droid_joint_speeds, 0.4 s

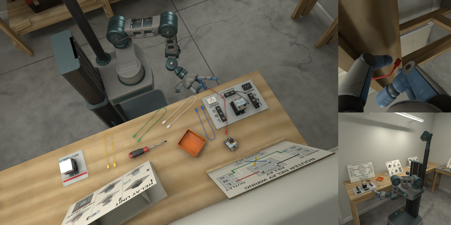R joints -83 107 75 113 67 -54 -40, 420 -218 786, 48 -81 -34, 70 58 -41, 21, tips 0 -19 159, -24 0 99, 0 21 158, -126 0 136. Torso joints 574. Base. Camera 77 -739 1996, 8 38 -92, 93 -37 -7

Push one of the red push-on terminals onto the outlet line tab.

[0.00, 0.00, 0.00, 0.00, 0.00, 0.00, 0.00, 1.00, 0.000, 0.017, -0.005, 0.000, 0.000, 0.000, 0.000, -0.032, -0.012, 0.000, 0.000, 0.000, 0.000, 0.000, 0.000, 0.000]
